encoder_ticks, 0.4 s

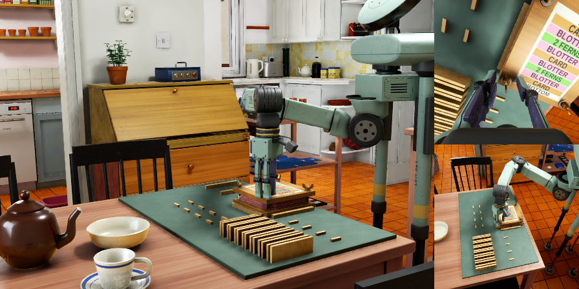R joints 25 103 -80 111 -75 94 -50, 611 239 837, 0 1 -100, -69 -73 -1, 38. Torso joints 542. Base. Camera 946 1600 1199, -14 -98 -16, -99 15 -2
2337,3220,1133,3306,1199,3115,1482,38,542,0,0,2048

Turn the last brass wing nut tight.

2337,3220,1133,3306,1199,3115,1482,21,542,0,0,2048
